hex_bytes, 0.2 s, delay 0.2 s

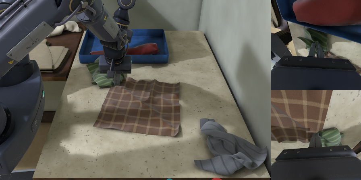R -69 595 871, 0 96 29, -100 0 0, 0. L -97 545 977, -29 91 -29, 94 32 6, 6. Base. Camera 611, 0 59 81, 100 0 0

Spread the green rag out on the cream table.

800800800800800800F5183687583288484F7D7F4C800800800
